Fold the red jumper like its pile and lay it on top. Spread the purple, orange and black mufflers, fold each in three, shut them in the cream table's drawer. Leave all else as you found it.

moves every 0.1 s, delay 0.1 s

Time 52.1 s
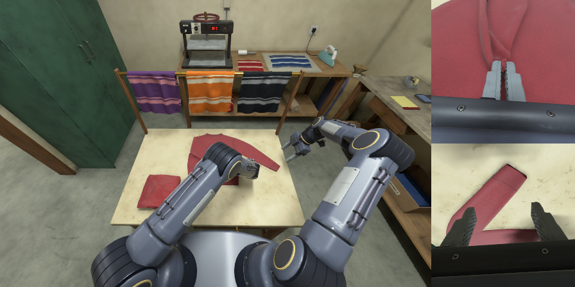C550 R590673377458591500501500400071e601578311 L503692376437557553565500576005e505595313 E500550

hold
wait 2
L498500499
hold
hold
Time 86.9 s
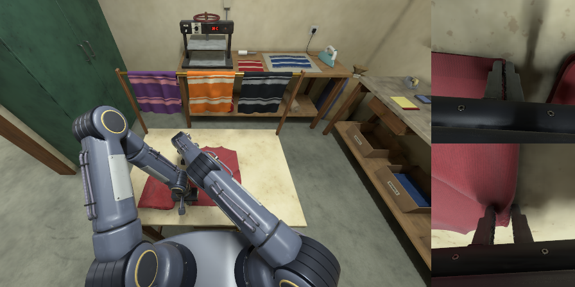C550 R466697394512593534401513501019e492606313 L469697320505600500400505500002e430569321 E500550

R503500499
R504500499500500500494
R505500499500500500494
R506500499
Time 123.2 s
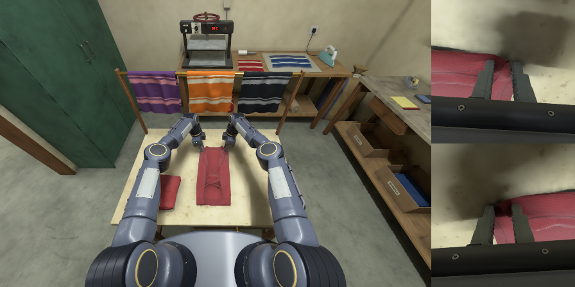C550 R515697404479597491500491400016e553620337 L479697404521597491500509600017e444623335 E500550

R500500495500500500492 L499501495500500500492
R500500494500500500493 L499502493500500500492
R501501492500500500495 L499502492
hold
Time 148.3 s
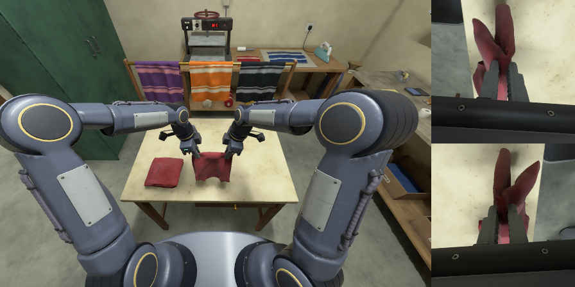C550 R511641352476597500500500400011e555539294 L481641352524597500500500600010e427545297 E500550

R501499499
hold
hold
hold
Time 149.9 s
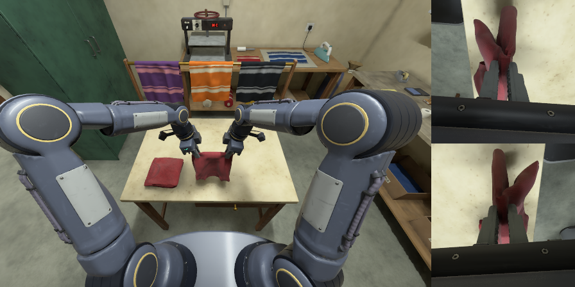C550 R512641352476597500500500400011e555539294 L481641352524597500500500600010e427545297 E500550

hold
hold
hold
hold
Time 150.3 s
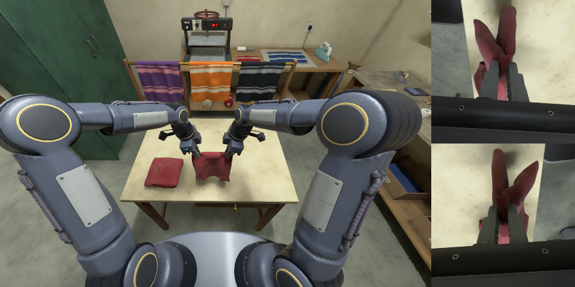C550 R512641352476597500500500400011e555539294 L481641352524597500500500600010e427545297 E500550

hold
hold
hold
hold
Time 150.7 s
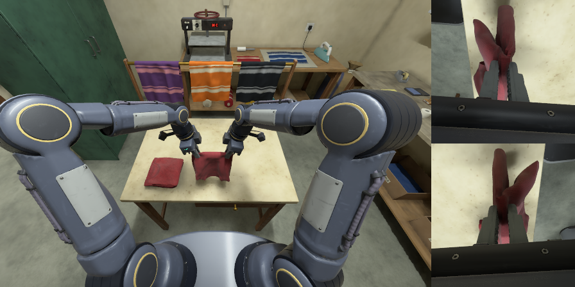C550 R512641352476597500500500400011e555539294 L481641352524597500500500600010e427545297 E500550

hold
hold
hold
hold
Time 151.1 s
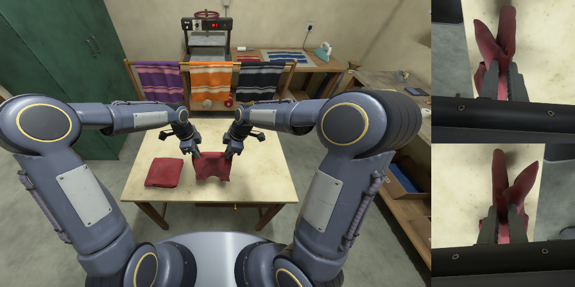C550 R512641352476597500500500400011e555539294 L481641352524597500500500600010e427545297 E500550

hold
hold
hold
hold
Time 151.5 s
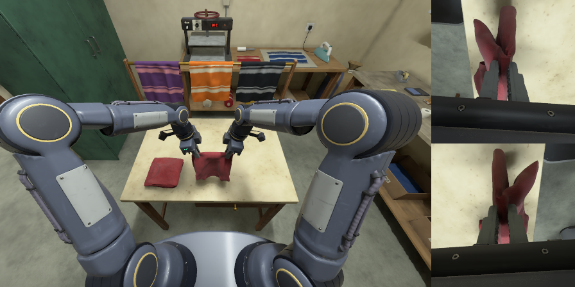C550 R512641352476597500500500400011e555539294 L481641352524597500500500600010e427545297 E500550

hold
hold
hold
hold
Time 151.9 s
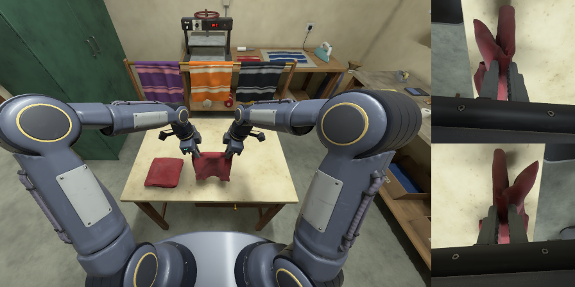C550 R512641352476597500500500400011e555539294 L481641352524597500500500600010e427545297 E500550

B499505497
B498513492
B497522487
B496532481
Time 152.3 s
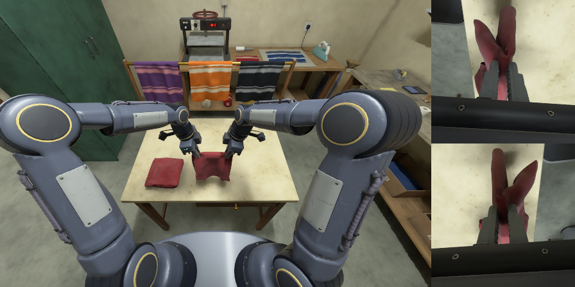C550 R511641352475597500500500400011e554539294 L481641352524597500500500600010e426545297 E500550

B495540476
B494548471
B494554469
B494560464
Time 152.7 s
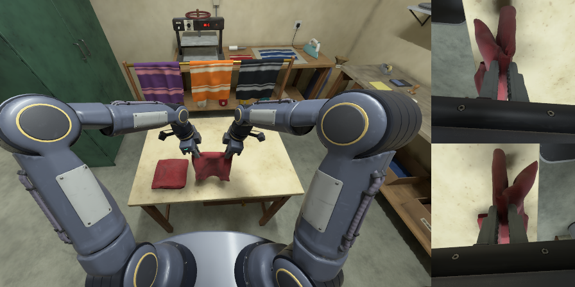C550 R511641352476597500500500400011e557539295 L481641352524597500500500600010e428545296 E500550

B493565461
B492568459
B492571458
B493570459
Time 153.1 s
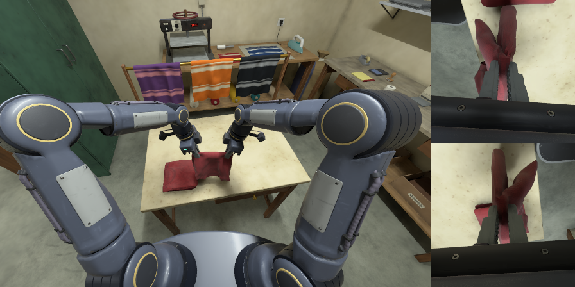C550 R512641352476597500500500400011e555539294 L481641352524597500500500600010e427545297 E500550

B493570459
B493567460
B493564462
B493559465
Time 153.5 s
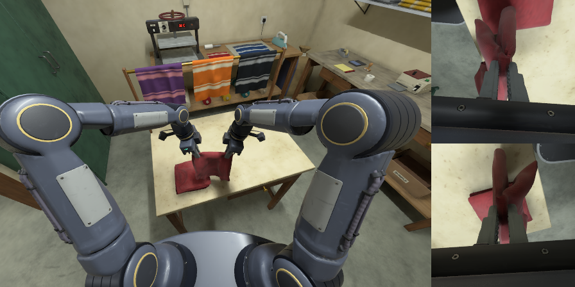C550 R512641352476597500500500400011e555539294 L481641352524597500500500600010e427545297 E500550

B494554467
B495547471
B495539477
B496531482
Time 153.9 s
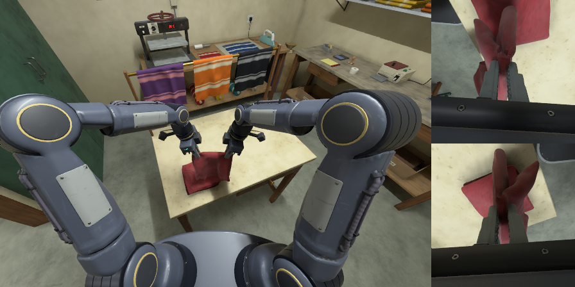C550 R512641352476597500500500400011e555539294 L481641352524597500500500600010e427545297 E500550

B497521488
B499511493
hold
hold
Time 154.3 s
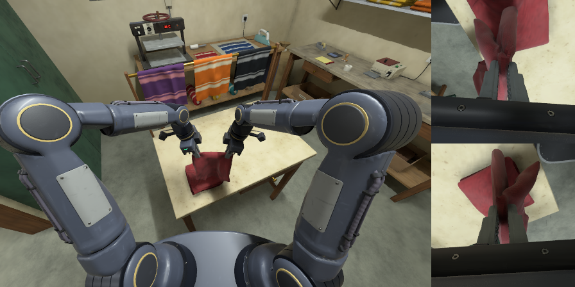C550 R512641352476597500500500400011e555539294 L481641352524597500500500600010e427545297 E500550

hold
hold
hold
hold
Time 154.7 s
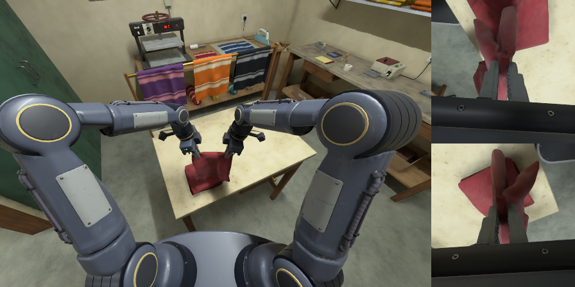C550 R512641352476597500500500400011e555539294 L481641352524597500500500600010e427545297 E500550

hold
hold
hold
hold
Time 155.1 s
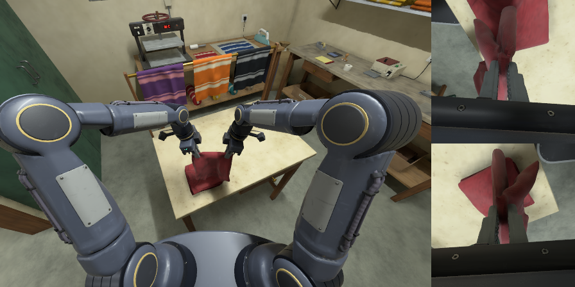C550 R512641352476597500500500400011e555539294 L481641352524597500500500600010e427545297 E500550

hold
hold
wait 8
R499499497500503500500 L499499500500503500500
R497499495500506501500 L497499501500506501500
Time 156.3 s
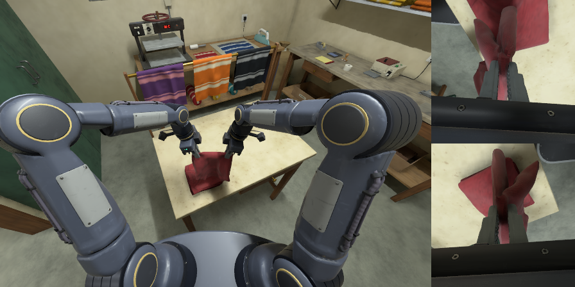C550 R512641352476597500500500400011e555539294 L481641352524597500500500600010e427546297 E500550

R494499493500509501500 L495499502500509501500
R493499491501510501500 L495499503501510501500
R492499490501511501500 L494500503501511501500
R491499490500512501500 L494499502500512501500
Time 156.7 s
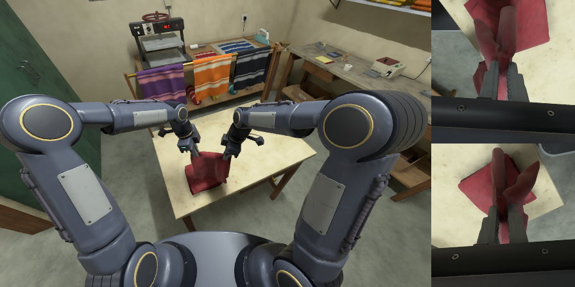C550 R509641349475597504487501401011e554537290 L479641354523597497513500599010e426547298 E500550

R491499491500512501500 L493499503500512501500
R491499492500511501500 L493499503501511501500
R490499492500511501500 L494499502501511501500
R489499492501512501500 L494500502500511502500
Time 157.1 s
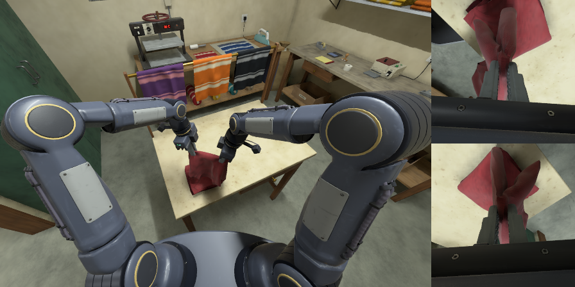C550 R505641346474596508470500405011e551536287 L476641355521598494530499596010e424549300 E500550

R489499492501511502500 L493500503500511502500
R489499492500511502500 L493499503501512501500
R489499493500512501500 L493499503501512501500
R487499494501512501500 L493499503501512501500
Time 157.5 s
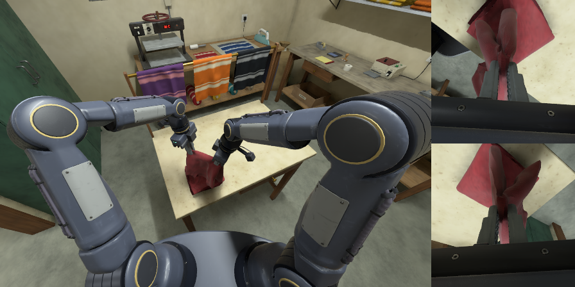C550 R500641343474596513455500411011e548534284 L473641357518598492545500589010e424551302 E500550

R487499494501511501500 L493499502501511501500
R487499494501511501500 L494499502501511501500
R486499494501511501500 L493499502501511501500
R486500494501511501500 L493500503501511501500
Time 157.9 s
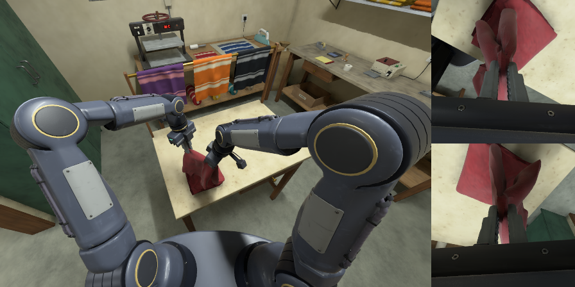C550 R494641341476595519441501420011e542533280 L470641358515598490559499580010e423552303 E500550

R485500494501512501500 L493499503501512501500
R485499494502512501500 L493499502501512502500
R485499494502511501500 L493499502502511502500
R485499494501511502500 L494499502502511501500
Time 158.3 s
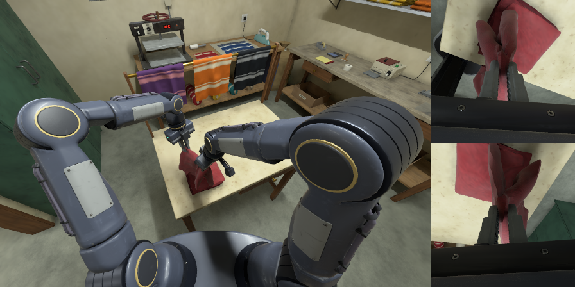C550 R489641339478595524429501430011e536533277 L467641360512599489571499571010e422553304 E500550

R484499495501511502500 L493499503501512501500
R483499495501511501500 L492500503501511501500
R483499495502511501500 L493500502501511501500
R482499495502512501500 L493499502501512501500
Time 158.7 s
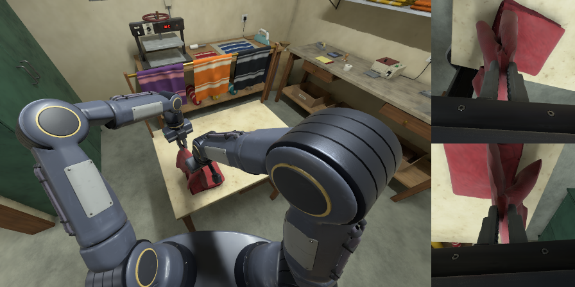C550 R481641337481594529418501443011e525534270 L463641361508599490582499557010e421554305 E500550

R483499495501512501500 L493499502501511501500
R483500496501511501500e474508485 L493499502501511501500
R486499497501508501500 L495499501501509501500
R490499497501506501500 L496499501501506501500
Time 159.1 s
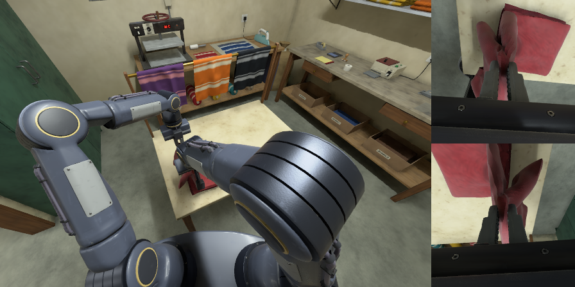C550 R473641335485593534410500457011e516537264 L460641363505599490591500542010e420555305 E500550

R496499498 L499499500501503501500
hold
R501499499500501500500
hold
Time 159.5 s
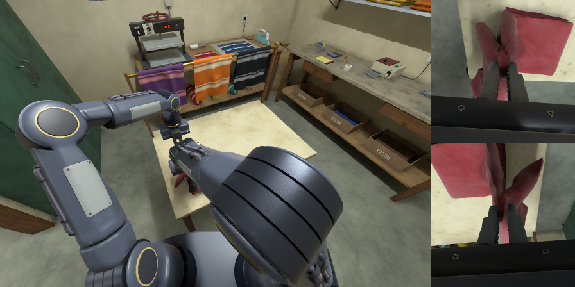C550 R471641335485593535408500461011e514538263 L459641363504599490592500539010e420555305 E500550

hold
hold
hold
hold
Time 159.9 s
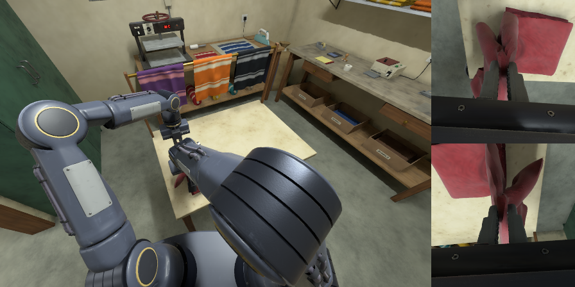C550 R471641335486593535408500461011e514538263 L459641363504599490592500539010e420555305 E500550

R502500499
hold
hold
hold
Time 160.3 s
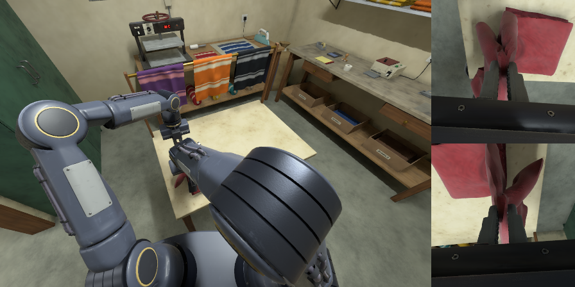C550 R471641335486593535408500461011e514538263 L459641363504599490592500539010e420555305 E500550

hold
hold
hold
hold
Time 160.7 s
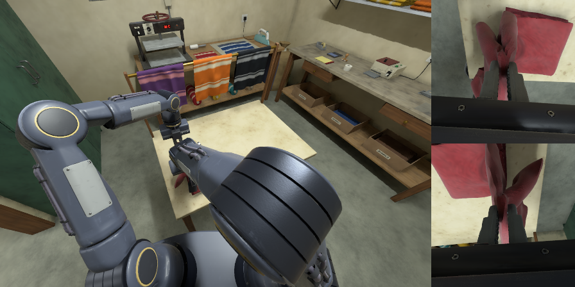C550 R471641335486593535408500461011e514538263 L459641363504599490592500539010e420555305 E500550

hold
hold
hold
hold
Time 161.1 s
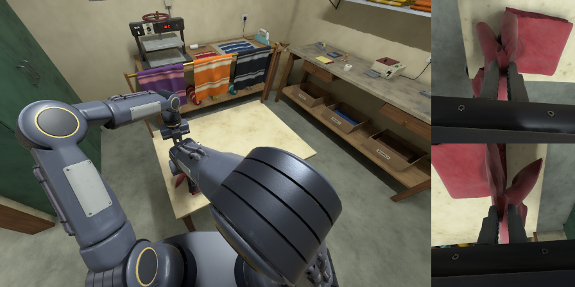C550 R471641335486593535408500461011e514538263 L459641363504599490592500539010e420555305 E500550

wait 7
R498503498500500501500 L498504498
R495508497499500503500 L495509497499501502500
R498513498498500504500 L497513498498500504500
R503516500498500505500 L503515500498500506500
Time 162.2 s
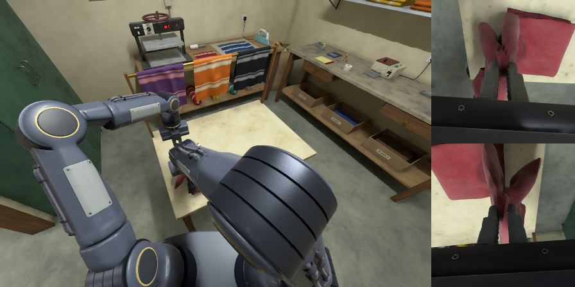C550 R470643334483593534408497461011e514538266 L458644363502599489592502539010e421556307 E500550

R509516503498501506500 L510516502498501506500
R514515504498501506500 L514515504498501506500
R516514505498500506500 L516514505498500505500
R516513505498500505500 L516513505499500505500
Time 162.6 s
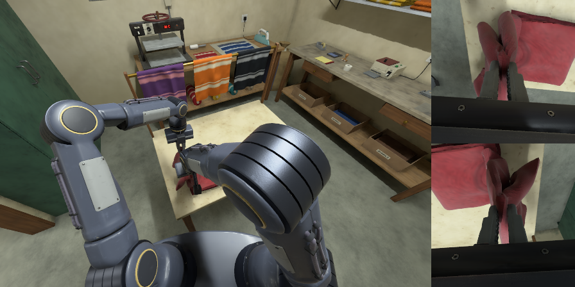C550 R474651336476592531408489462010e519538276 L462651364494599486592511538010e427560314 E500550

R516512505498500505500 L516513505499500505500
R516512505499500505500 L516512505499500505500
R517512506499500505500 L517512505498500504500
R517512505498500504500 L517512505498501504500
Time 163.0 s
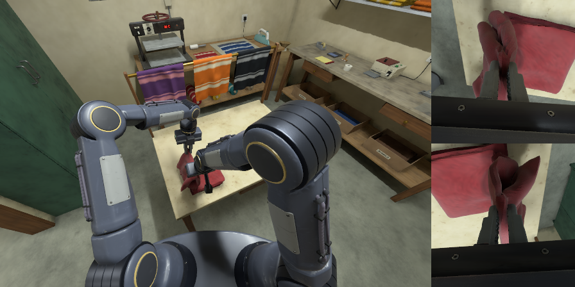C550 R480656339470591529409482462010e528539288 L468656367487598484591518538010e435566320 E500550

R516512505498500504500 L516512506498501505500
R515513505498500504500 L515513505499500505500
R515513505498500504500 L514513505499500504500
R515514504499500504500 L514514504499500503500
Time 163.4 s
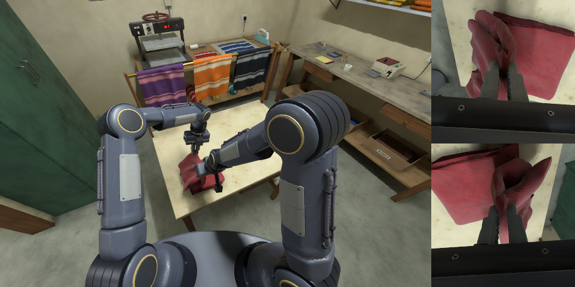C550 R486662341465590526411476462010e538543299 L475662369481596481589525538010e443572325 E500550

R514515504499500504500 L515515505499500503500
R514515504498500504500 L514515505499500504500
R514515505498500504500 L513514504499500504500
R514515505499501504500 L514515504499501504500
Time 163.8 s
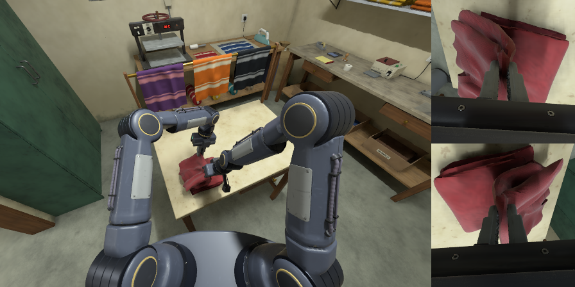C550 R493669344460588524412470463010e550550309 L481669372476595479588530537010e452580329 E500550

R513515504499500503500 L513515504499501503500
R514515504499500503500 L514515504499500503500
R514515505499500503500 L513515505499500503500
R513514504499500503500 L513514505499500502500
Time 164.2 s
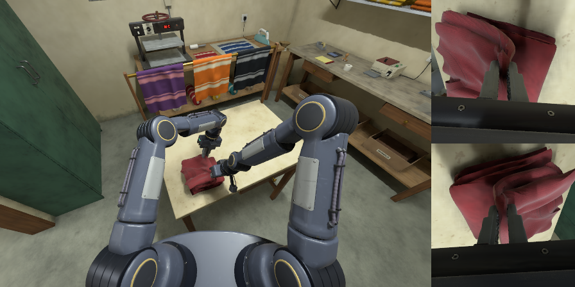C550 R498675346456587522414465464010e560557316 L486675374472593477586535536010e460588332 E500550

R511512503 L510512503499500502500
R507508502499500501500 L507508502
R503503501
hold
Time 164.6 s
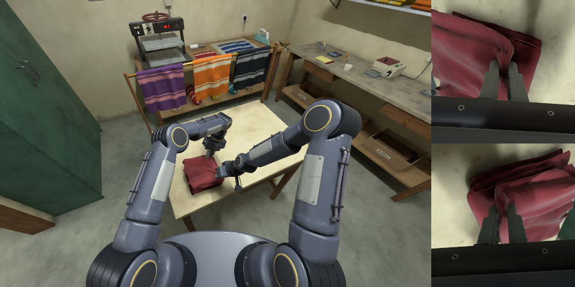C550 R502680348453586521415462464010e566562319 L490680376470592476585537536010e465594332 E500550

R500500499 L500500499
L500500499
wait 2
R499500499 L499500499
hold
R499500499
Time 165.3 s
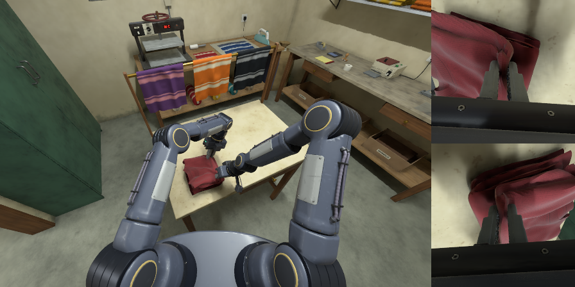C550 R502680348453586521415462464010e566562319 L490680376470592476585537536010e465594333 E500550

L499499499
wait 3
R497494498501500499500 L497494498
R494487497 L494487497501500499500
R491479496501500498500 L491479495501500497500
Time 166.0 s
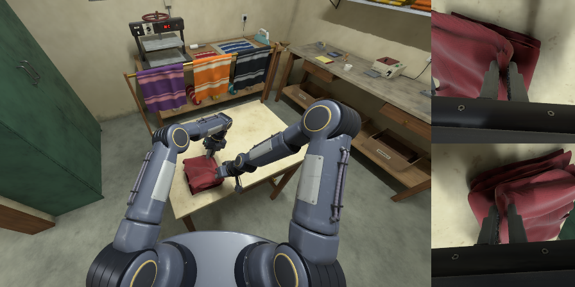C550 R501679347454586521414463463010e563560317 L489679376470592476586537536010e463591332 E500550

R489474495501501497500 L489475494501500497500
R487472494501501496500 L487473494501500497500
R487473494501500496500 L487473494501500497500
R487474494502500497500 L488473494501500496500
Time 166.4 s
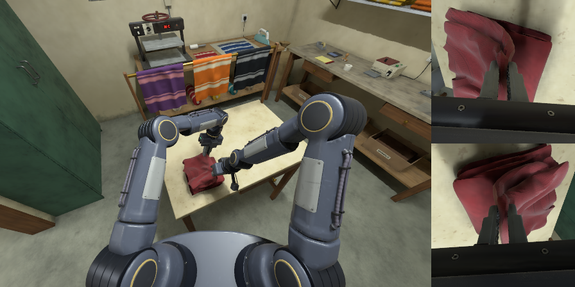C550 R497668346458588523413468464010e553548307 L485668374474594478587532537010e455580329 E500550

R488474494502500497500 L488473494501500496500
R487474493501500497500 L486474494502500497500
R486474494501500496500 L486475493502500497500
R485475494502500496500 L486475493501500497500
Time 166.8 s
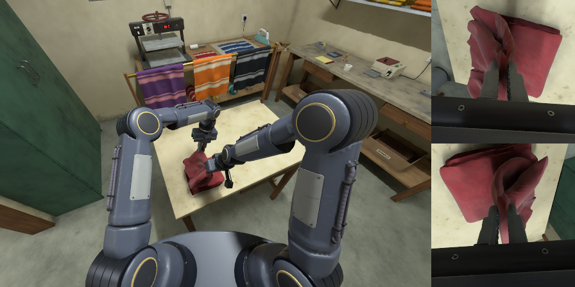C550 R491657343462589525411473463010e544540295 L480657371479596481589527538010e446570324 E500550

R484476493502500496500 L485475493501500496500
R484475492502500496500 L484474493501501496500
R484474492502500496500 L482474492501500496500
R482475491502500496500 L482475491502500496500
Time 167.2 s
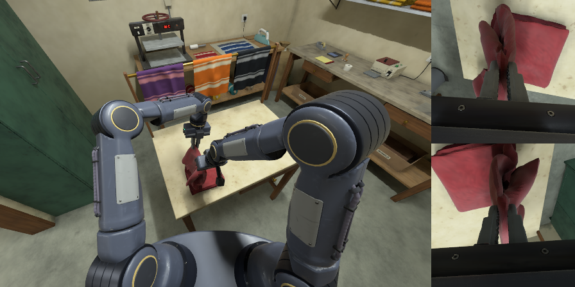C550 R485647341468591527410479462010e536535282 L473647369485597482590521538010e438562318 E500550

R481478491502500496500 L481478491502500496500
R479484491501500496500 L480484491501500496500
R479491491501500496500 L479491490501500496500
R477496490502500496500 L477496490501500497500
